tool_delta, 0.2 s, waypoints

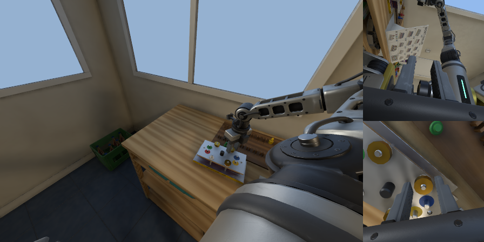R 246 454 395, 0 100 0, 91 0 41, 35. L -251 319 40, 92 0 40, 0 -100 -1, 25. Base. Camera 1320, 0 59 81, 100 0 0

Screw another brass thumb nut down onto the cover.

R500500500500500497469 L500500500 B500500500
